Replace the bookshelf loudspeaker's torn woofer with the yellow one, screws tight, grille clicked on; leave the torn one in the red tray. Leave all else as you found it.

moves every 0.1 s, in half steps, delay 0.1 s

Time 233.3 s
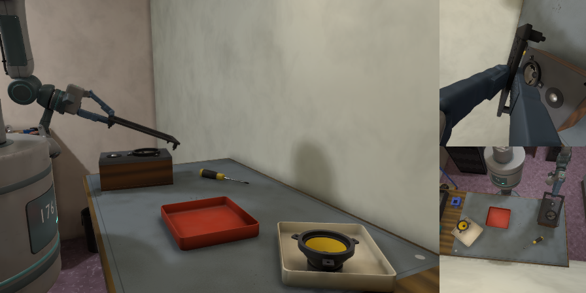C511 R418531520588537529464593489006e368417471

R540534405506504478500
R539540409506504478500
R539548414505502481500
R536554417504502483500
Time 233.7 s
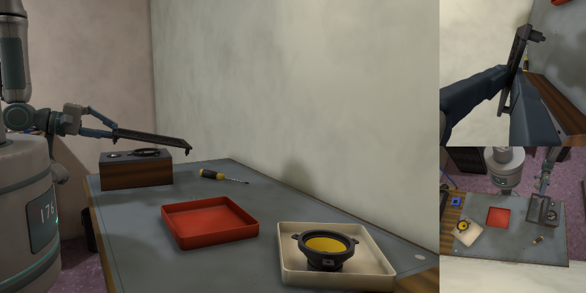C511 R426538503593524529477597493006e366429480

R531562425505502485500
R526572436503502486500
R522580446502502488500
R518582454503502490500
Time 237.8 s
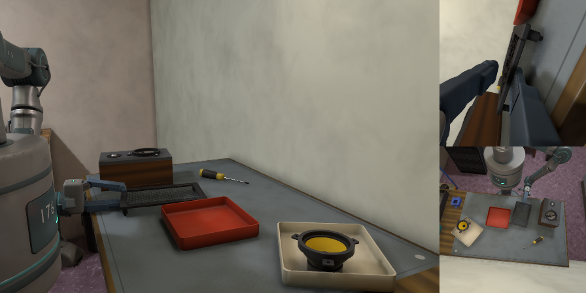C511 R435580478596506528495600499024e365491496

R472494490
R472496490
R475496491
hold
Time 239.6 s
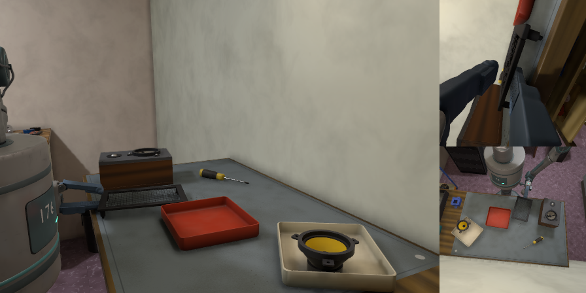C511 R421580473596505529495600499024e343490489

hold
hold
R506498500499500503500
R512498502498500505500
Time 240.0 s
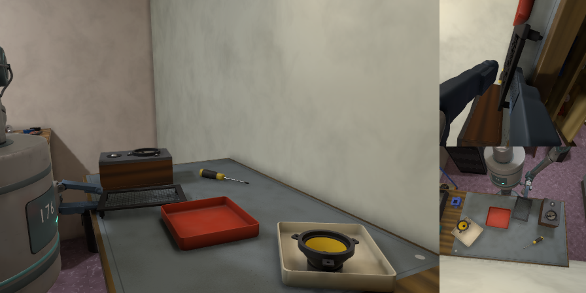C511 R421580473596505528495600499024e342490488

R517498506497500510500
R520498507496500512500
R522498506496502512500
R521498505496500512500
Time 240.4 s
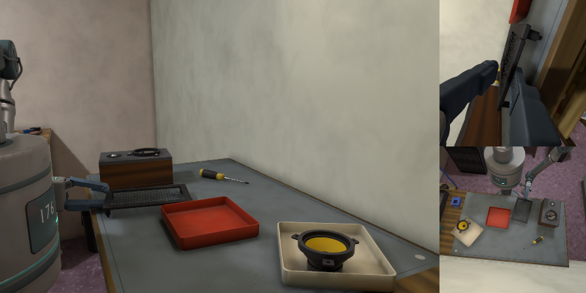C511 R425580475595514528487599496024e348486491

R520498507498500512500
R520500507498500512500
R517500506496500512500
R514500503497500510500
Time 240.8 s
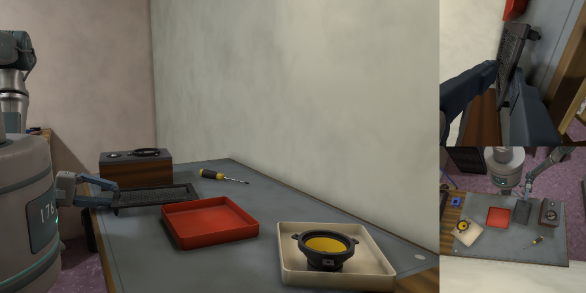C511 R429580477593523527478597494024e357480494

R509500501498500505500
R504500500499500503500
R503500501
hold
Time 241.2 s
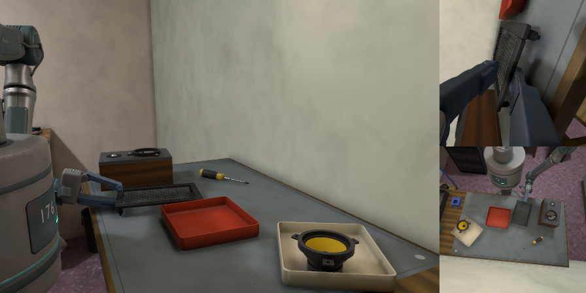C511 R431580478592527527474596492024e362476495

R499498498
hold
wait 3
R499500498
R499502498
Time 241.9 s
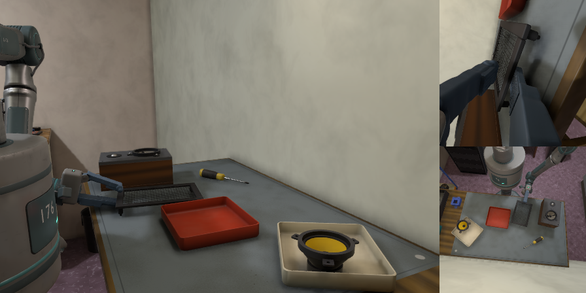C511 R431580478592527527474596492024e362476495

R499504498
R499504498
R501502497
R499498498
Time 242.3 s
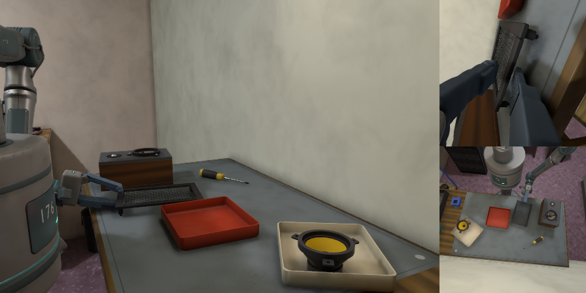C511 R431581478593527527475596492024e362478495

hold
hold
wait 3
R497498497500500500524
R492496497
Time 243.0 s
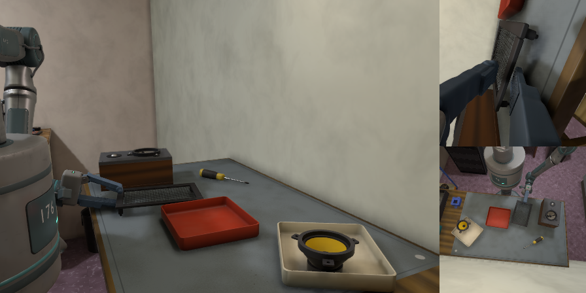C511 R431581478592527527474596492024e362477495

R484494493
R479490491
R475480491
R474468493503502501500
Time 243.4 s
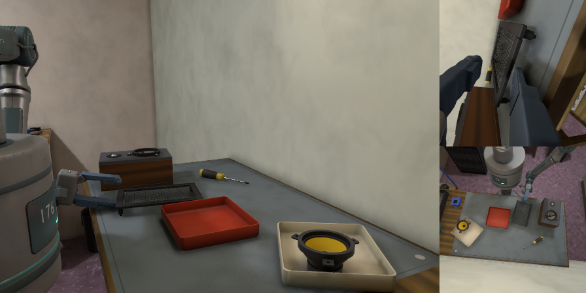C511 R428580477592527527474596492048e357477494

R481448495505506502500
R494430500508510503500
R509416507512514504500
R520406513517520504500
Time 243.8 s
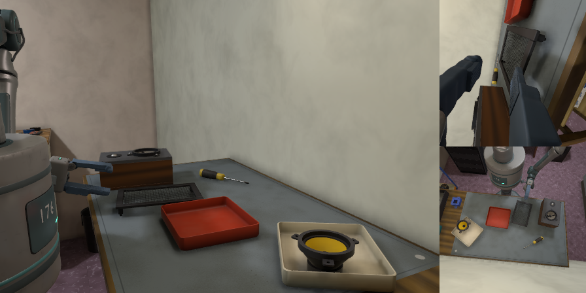C511 R424570476593528525472596496048e352464491

R529400519520524507500
R534400521523528508500
R538406526524530507500
R542412529526530507500
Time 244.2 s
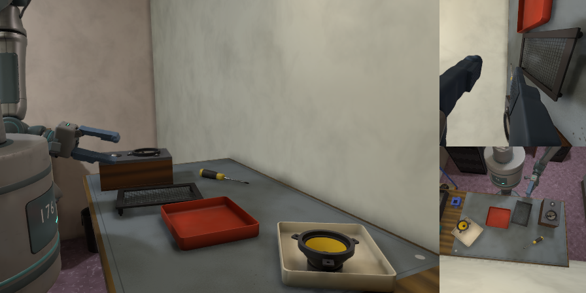C511 R430549480594531512468593515048e365436484

R546426535530534510500
R554440543532538511500
R561454551535542512500
R565466556537544513500
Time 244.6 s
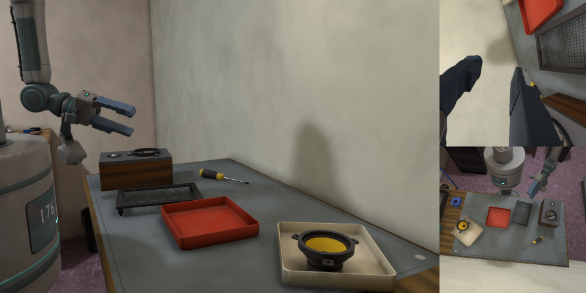C511 R440533488592538495468584543048e381416473

R567478560539546512500
R567486561539546512500
R568498563540546514500
R569508565540544514500
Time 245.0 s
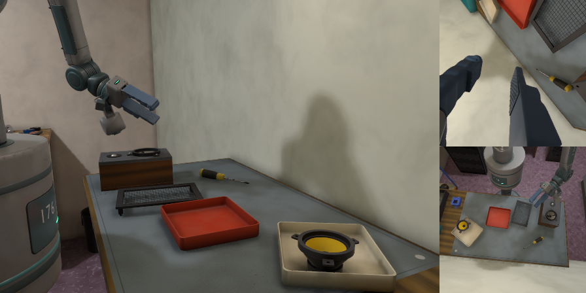C511 R456528501582551476482564574048e395413469

R570518567539544512500
R568526568539544512500
R565536567537542513500
R563546566536538514500
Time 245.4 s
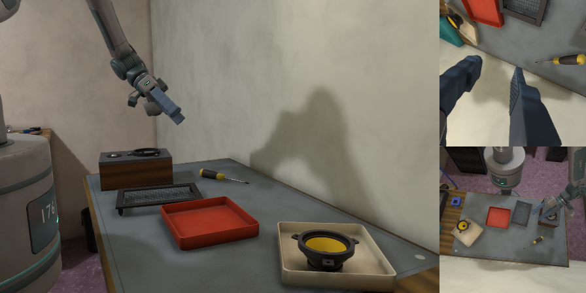C511 R469531514568566468503541591048e408421473

R559558561532534511500
R553566557530530510500
R547576554525526509500
R546582551523524508500
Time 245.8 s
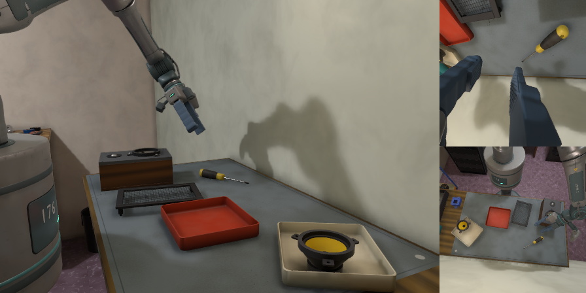C511 R485544531550581469531517594048e421436479

R543582548522524506500
R537574544521522505500
R530562538517518506500
R524550527515514505500
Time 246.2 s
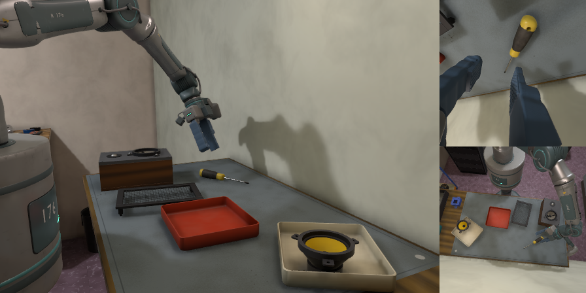C511 R495561542539588474548505588048e431458484

R511530513
R501508502
hold
hold
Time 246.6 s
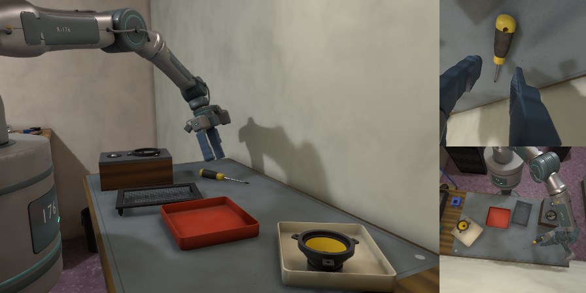C511 R499568546535591477553501585048e434469485

hold
hold
hold
R496496495
hold
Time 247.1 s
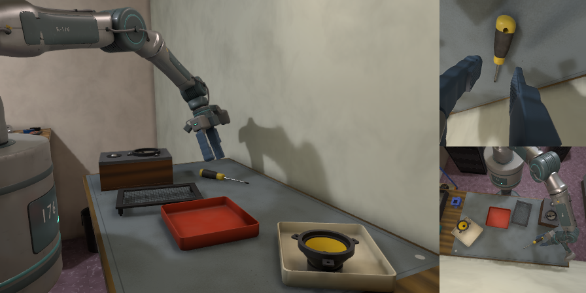C511 R499568546535591478553500585048e434469485

R497496497
hold
hold
hold
R497510493
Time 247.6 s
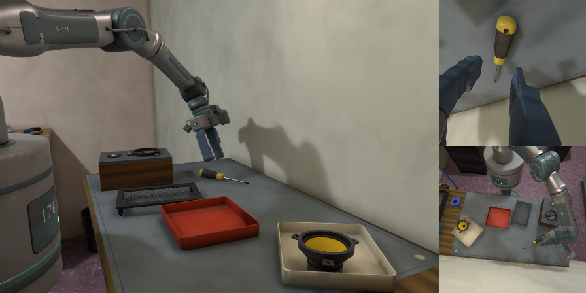C511 R498568546535591478553500585048e433468485

R497524488
R497534486
R497538488502502499500
R497536488
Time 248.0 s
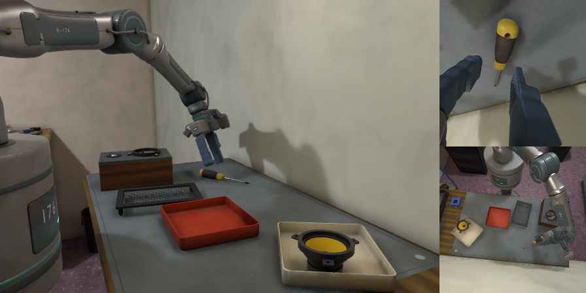C511 R498573545535591477553500585048e434470485

R496530489
R494524491
R494518491
R495510493
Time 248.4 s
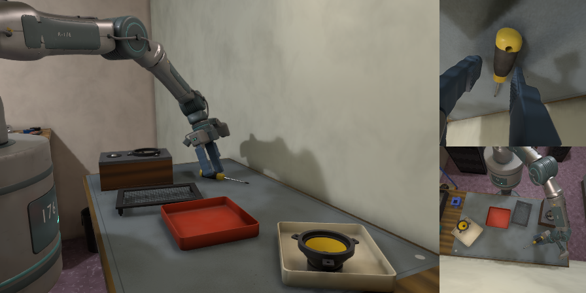C511 R498580543535591478554500584048e434474485

R495506493
hold
hold
R499498496500500500460
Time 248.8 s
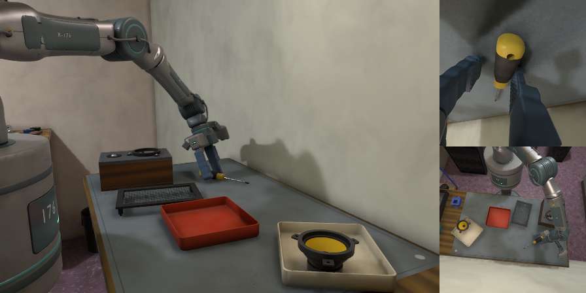C511 R497583542536591478554500584048e434475485

R499498496500500500460
R499498496500500500460
hold
R497498497500500500470
hold
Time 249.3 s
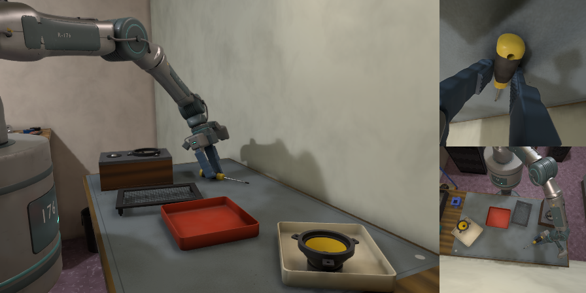C511 R497583542535591478554500584030e434475485

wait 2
R499496496
R499490496
R499482496
R499468498
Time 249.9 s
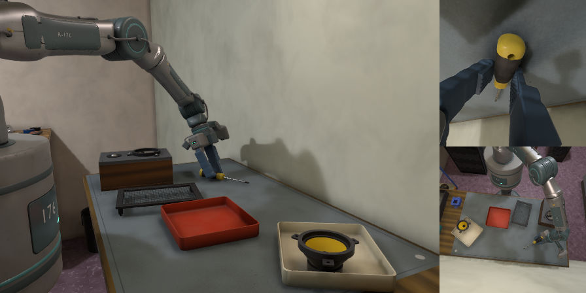C511 R497582542535591478554500584029e434474485

R497458497
R497456497
R497462499
R499478498
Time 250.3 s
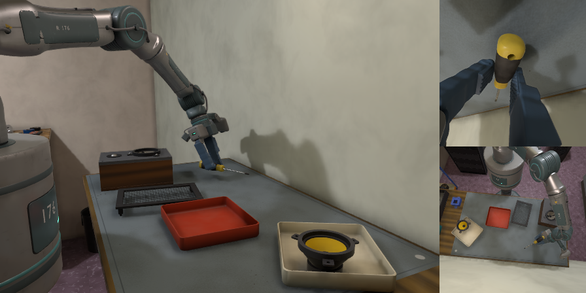C511 R497574542535591478554500584029e434468485

hold
hold
hold
R485474489506504510500
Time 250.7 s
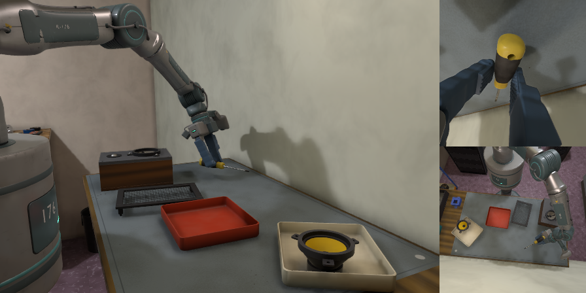C511 R497573542535591478554500584029e434466485

R469452482514508520500
R459428478523510530500
R451420474527512535500
R448410473532516537500
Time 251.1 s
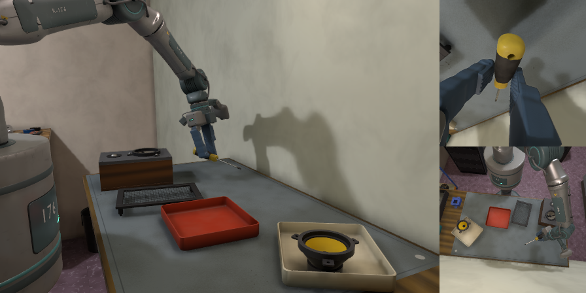C511 R492565539523596486557499582029e435452480

R445408470534520536500
R443414471535522534500
R442426473536526531500
R444444477535528529500
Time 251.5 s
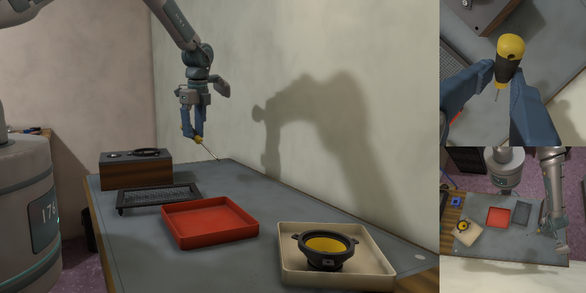C511 R479545533495599513571494571029e436427465

R445458476534530525500
R445470476530534522500
R445474476526536518500
R444478473523532508500
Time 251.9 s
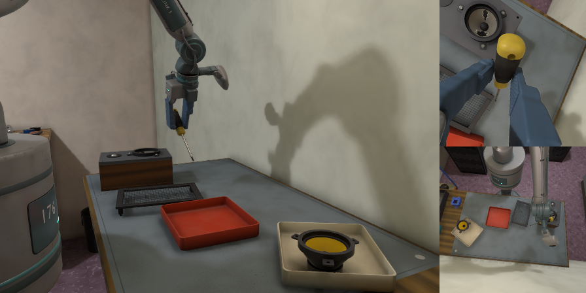C511 R467537528485591539587493549029e433413453

R441480470517526500500
R437480467508512488500
R437482465500496478500
R437490465495480470500
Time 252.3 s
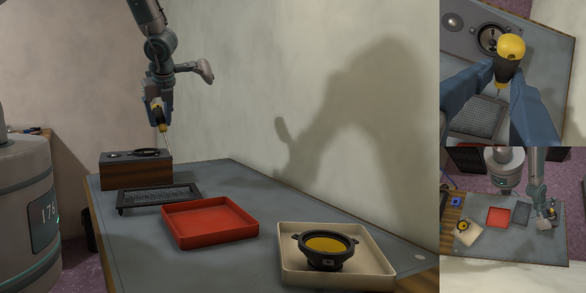C511 R454533522495586550592484536029e424403445

R438498464490468463500
R442506467485460461500
R444512468483456462500
R445520470482454464500
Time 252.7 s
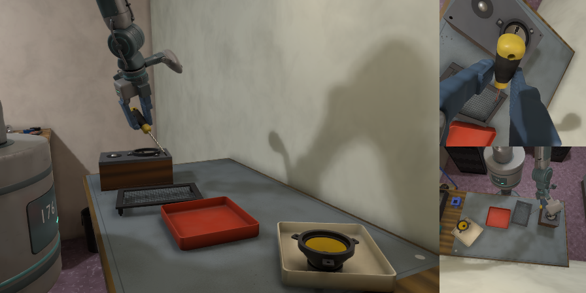C511 R442534515508590543573465559029e412396442

R448522471480452465500
R450530472479452468500
R451538474477454468500
R454550477473454470500
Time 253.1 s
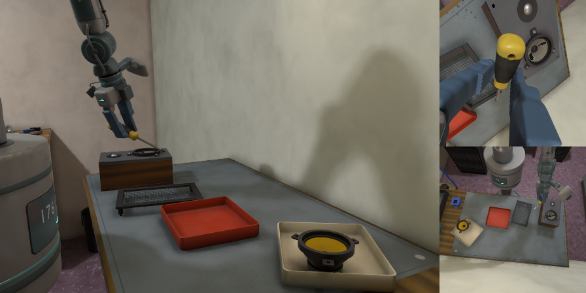C511 R431539510519592535536461585029e404396445

R457564478471454471500
R458576482470456473500
R461584483469458476500
R464586486470462478500
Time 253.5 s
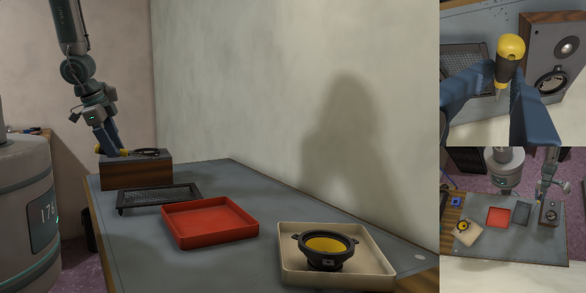C511 R422555506530593522497478598029e397404458

R469582487475470480500
R476572488481480486500
R483562490487488490500
R490550496493494494500
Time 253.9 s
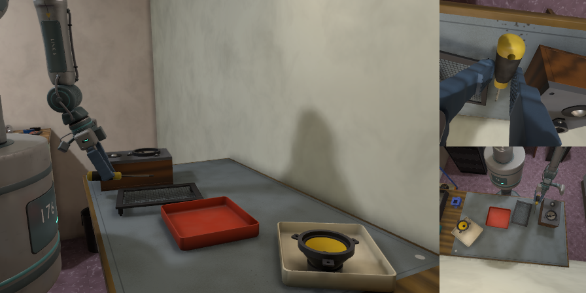C511 R416572504539591512475498597029e390419475

R495540498
R497526497
R499516496
R499508496
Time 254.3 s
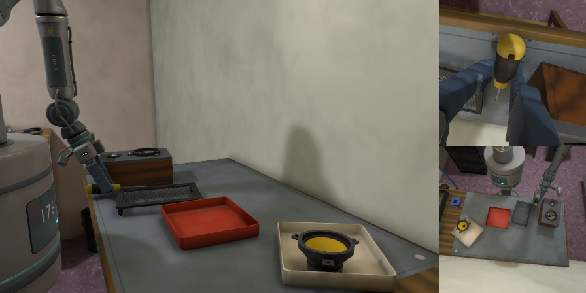C511 R415581504540591511474500596029e388428482

hold
hold
R499496498
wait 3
R500498500
hold
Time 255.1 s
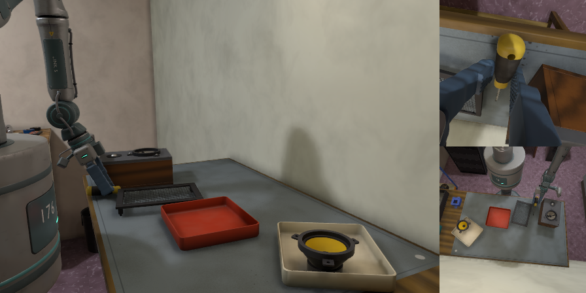C511 R415582504540591511474500596029e388429483

hold
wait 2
R499500496
R499504496
R499506498
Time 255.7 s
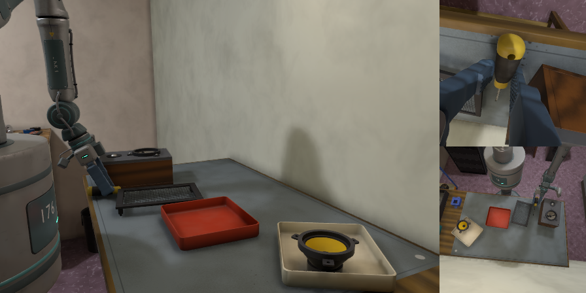C511 R415582504540591511474500596029e388430483

R499504498
R499504496
hold
R499498498
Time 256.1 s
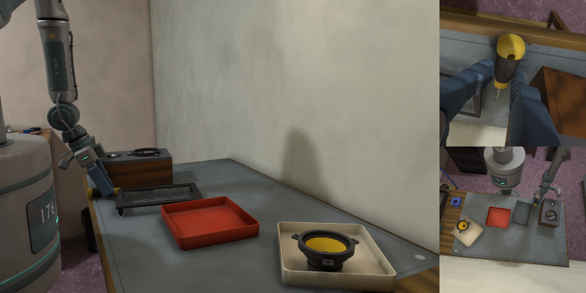C511 R415583504540591511474500597029e388431484

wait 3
R499498496
hold
R499498496499500498518
hold
